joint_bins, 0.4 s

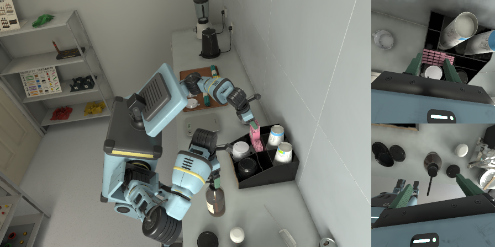R joints 159 57 -100 112 -56 107 38, 377 -280 309, 0 -1 -100, 35 -94 1, 110. L joints 129 10 -88 69 81 -88 60, 641 40 232, 42 2 -91, 3 -100 0, 53. Torso joints 435. Base. Camera 368 -860 1165, -6 72 -69, 99 -7 -15

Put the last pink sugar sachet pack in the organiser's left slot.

128 128 128 128 128 128 128 254 124 129 128 132 125 130 131 119 128 128 128 128
